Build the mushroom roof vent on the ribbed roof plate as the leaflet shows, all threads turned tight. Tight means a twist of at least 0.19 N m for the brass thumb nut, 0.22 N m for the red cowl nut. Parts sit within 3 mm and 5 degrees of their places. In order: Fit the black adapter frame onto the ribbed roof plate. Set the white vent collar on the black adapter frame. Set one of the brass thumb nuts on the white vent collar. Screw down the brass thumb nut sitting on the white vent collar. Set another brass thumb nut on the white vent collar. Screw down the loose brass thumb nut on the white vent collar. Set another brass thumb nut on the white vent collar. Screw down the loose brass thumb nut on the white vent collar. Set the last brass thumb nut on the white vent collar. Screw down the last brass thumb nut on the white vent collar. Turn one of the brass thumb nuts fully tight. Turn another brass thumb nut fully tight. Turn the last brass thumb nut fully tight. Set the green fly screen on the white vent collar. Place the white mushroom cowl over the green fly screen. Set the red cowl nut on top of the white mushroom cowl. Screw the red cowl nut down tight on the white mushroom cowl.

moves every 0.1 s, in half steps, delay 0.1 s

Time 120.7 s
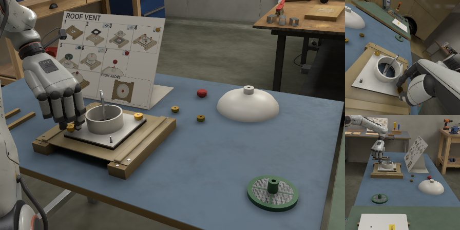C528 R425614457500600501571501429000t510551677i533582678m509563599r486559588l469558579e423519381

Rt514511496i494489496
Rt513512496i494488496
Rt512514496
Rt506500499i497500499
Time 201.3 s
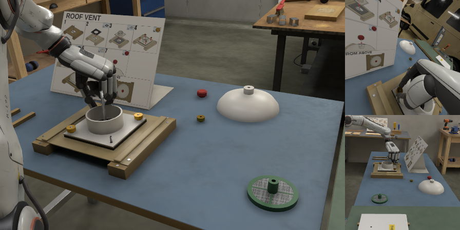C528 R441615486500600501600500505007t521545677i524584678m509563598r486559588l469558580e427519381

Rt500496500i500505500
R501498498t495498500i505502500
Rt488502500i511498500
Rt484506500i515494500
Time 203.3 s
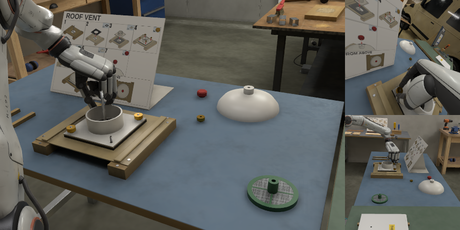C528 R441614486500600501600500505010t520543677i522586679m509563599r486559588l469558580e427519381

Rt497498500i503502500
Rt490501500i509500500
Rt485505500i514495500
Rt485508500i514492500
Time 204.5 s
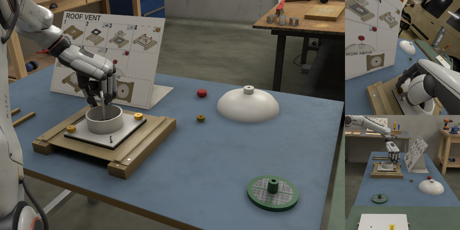C528 R441614486500600501600500505000t508550677i536579679m509563598r486559588l469558580e427519381

Rt513510497i493490495
Rt513511496i494489495
Rt512512496i494488496
Rt511513496i496488496
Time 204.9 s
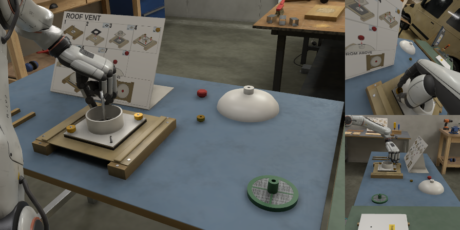C528 R441614486500600501600500505006t515546677i529583678m509563598r486559588l469558580e427519381

hold
Rt502498500i498502500
Rt500495500i499505500
Rt499496500i501505500
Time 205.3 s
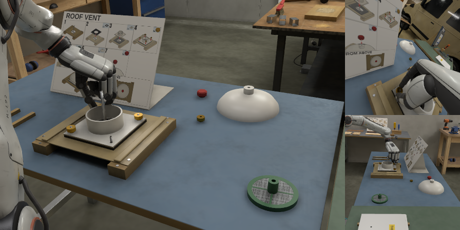C528 R441615486500600501600500505008t521544677i523584678m509563599r486559588l469558580e427519381

Rt494498500i507502500
Rt487503500i513497500
R501498496t484508500i514493500
Rt488509499i510492499
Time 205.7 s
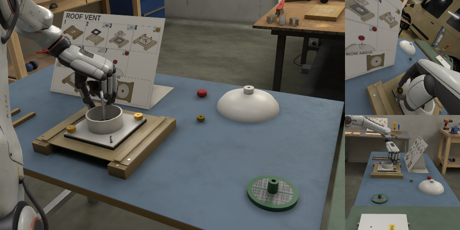C528 R441614486500600501600500505012t511542677i533586679m509563599r486559588l469558580e427519381

Rt498510499i503491499
Rt506511499i496489498
Rt511513498i493487496
Rt511507500i494491497
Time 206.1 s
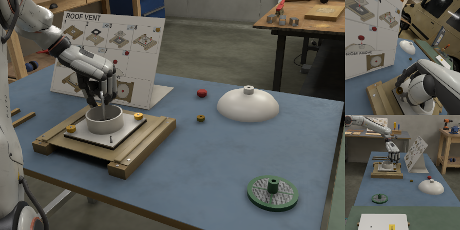C528 R441614486500600501600500505000t506552676i538577678m509563599r486559588l469558580e427519381

Rt511507499
Rt512507499i495492496
Rt512508498i494491496
Rt513508497i493491495
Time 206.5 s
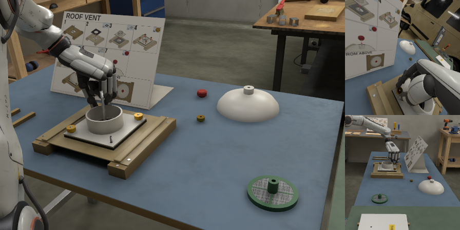C528 R441614486500600501600500505000t508551677i535579679m509563599r486559588l469558580e427519381

Rt514509496i494490495
Rt514511496i495489495
Rt513513496i496488496
Ri497487496
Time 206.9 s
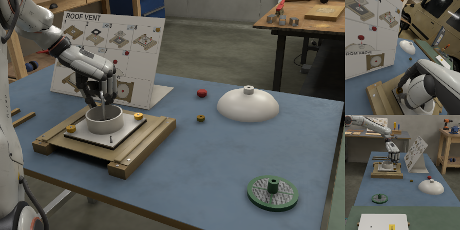C528 R441615486500600501600500505007t515546677i528583678m509563599r486559588l469558580e427519381

Rt505500500i497501500
Rt502497500i498503500
Rt501496500i500504500
Rt497498500i504502500
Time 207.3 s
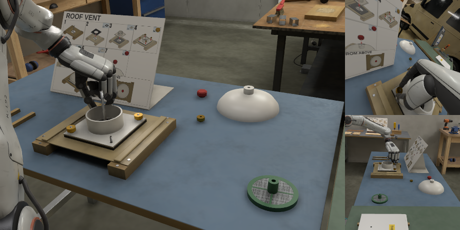C528 R441614486500600501600500505011t521543677i523587679m509563599r486559588l469558580e427519381

Rt490501500i511499500
Rt484506500i514495500
Rt486508499i513492499
Rt494509499i506492499
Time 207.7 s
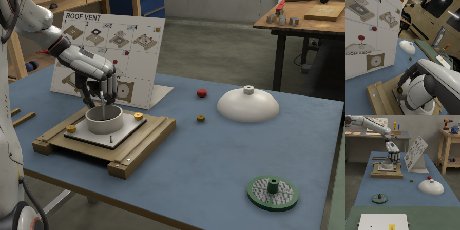C528 R441614486500600501600500505011t511543677i533587679m509563598r486559588l469558580e427519381

Rt503511499i498490498
Rt509512499i493487497
Rt512508500
Ri495491497
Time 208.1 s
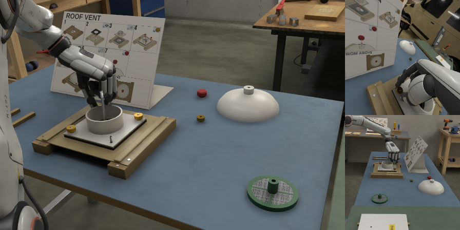C528 R441614486500600501600500505000t506552676i538578678m509563598r486559588l469558580e427519381

Rt512508499i495491496
R501500498t511508498i494491496
Rt512509497i494490495
Rt512510496i493490495
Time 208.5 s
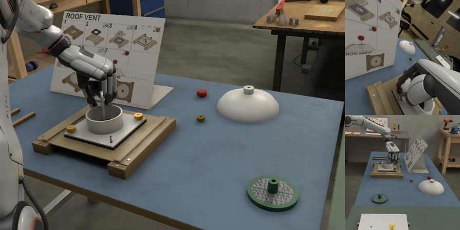C528 R441614486500600501600500505001t510549677i534580679m509563598r486559588l469558580e427519381

Rt513511496i494489495
Rt512512496i495488496
Ri497488496
Rt504500500i497501500
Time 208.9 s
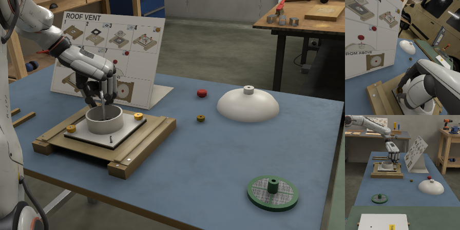C528 R441615486500600501600500505007t518545677i526583678m509563598r486559588l469558580e427519381

Rt502497500i498503500
Rt501496500i499505500
Rt499497499i502503499
Rt492499500i508501500
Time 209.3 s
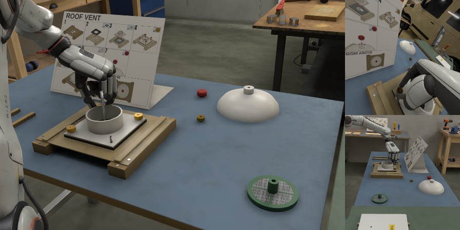C528 R441615486500600501600500505012t521542677i523587678m509563599r486559588l469558580e427519381

Rt486504500i513497500
Rt484508500i514493500
Rt491509500i509492500
Rt500510500i501490499
